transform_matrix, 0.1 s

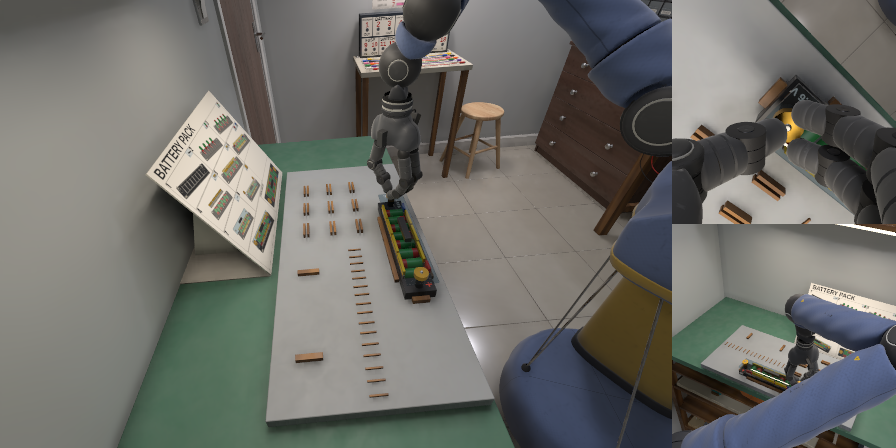R 492 -556 913, 0 0 -100, -17 98 0, 1, tips 0 -9 173, 15 15 177, -15 13 176. Base. Camera 930 -92 1332, -40 -66 -64, -83 55 -5
matrix: -0.985 -0.173 0.002 0.492 -0.173 0.985 -0.003 -0.556 -0.001 -0.004 -1.000 0.913; gripper: 0.001; thumb: 0.000 -0.009 0.173; index: 0.015 0.015 0.177; middle: -0.015 0.013 0.176
base: 0.000 0.000 0.000

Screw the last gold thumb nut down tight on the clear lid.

matrix: -0.974 0.225 0.003 0.491 0.225 0.974 -0.007 -0.557 -0.005 -0.006 -1.000 0.911; gripper: 0.000; thumb: 0.000 0.005 0.166; index: 0.015 0.000 0.170; middle: -0.015 -0.001 0.170
